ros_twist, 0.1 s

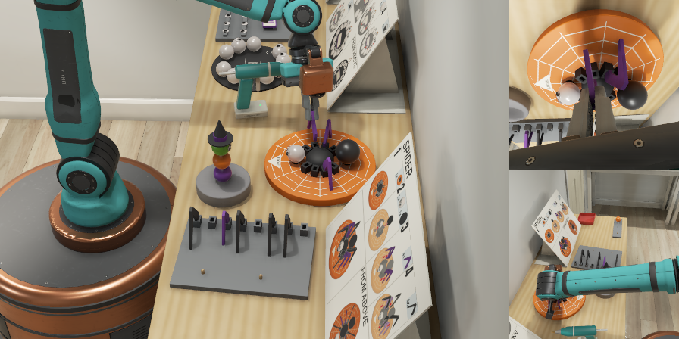R 647 -58 903, 17 -41 -89, 93 38 0, 5. Camera 798 -1572 2042, -14 75 -65, 99 16 -3

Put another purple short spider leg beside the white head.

twist: {linear: {x: -0.003, y: 0.000, z: -0.008}, angular: {x: 0.00, y: 0.00, z: 0.00}}
gripper: {position: 0.000}
